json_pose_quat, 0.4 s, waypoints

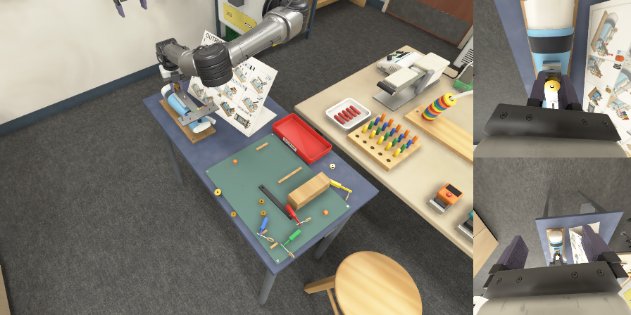R 380 -360 341, 0 0 -100, -100 -1 0, 94. L 403 -44 140, -1 -2 -100, -96 29 0, 25. Base. Camera 817 871 927, -38 -46 -80, -77 64 -1
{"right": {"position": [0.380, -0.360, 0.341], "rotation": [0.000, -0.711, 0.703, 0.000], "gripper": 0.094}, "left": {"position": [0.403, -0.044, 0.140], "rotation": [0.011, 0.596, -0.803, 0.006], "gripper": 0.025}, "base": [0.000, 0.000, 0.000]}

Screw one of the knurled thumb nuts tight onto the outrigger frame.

{"left": {"position": [0.404, -0.043, 0.140], "rotation": [0.006, 0.194, -0.981, 0.009], "gripper": 0.000}}
